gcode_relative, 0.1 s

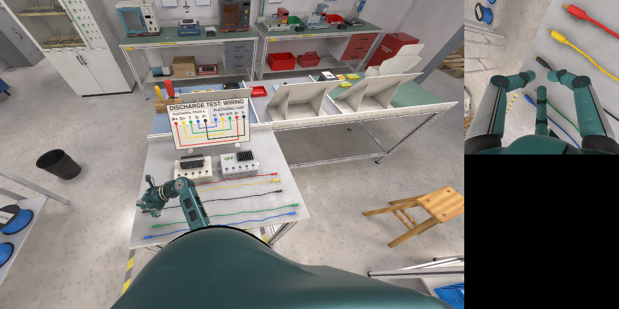R 444 270 62, 5 54 -84, -9 -84 -54, 24, tips 0 -21 153, 17 10 152, -17 10 152. Base. Camera 102 -19 791, 59 -15 -79, -25 -97 0

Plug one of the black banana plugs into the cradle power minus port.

G91 G1 X4.9 Y9.2 Z-13.3 A0.0 B0.0 C0.0 S24.4
